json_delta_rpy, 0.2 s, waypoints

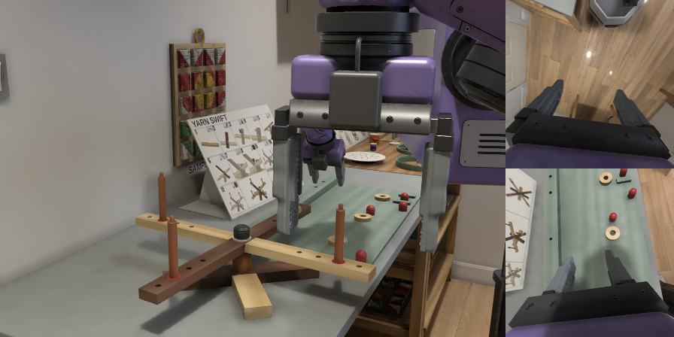R 250 -443 139, -17 -55 -82, -96 29 0, 56. L 260 500 354, 0 0 -100, -98 21 0, 94. Base. Camera 295 887 490, 11 -96 -24, -99 -11 0

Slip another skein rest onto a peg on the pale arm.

{"right": {"position": {"x": -52.6, "y": -37.6, "z": -38.1}, "rotation": {"roll": 0.0, "pitch": 0.0, "yaw": -4.5}}, "left": {"position": {"x": 0.2, "y": 0.1, "z": -0.1}}}
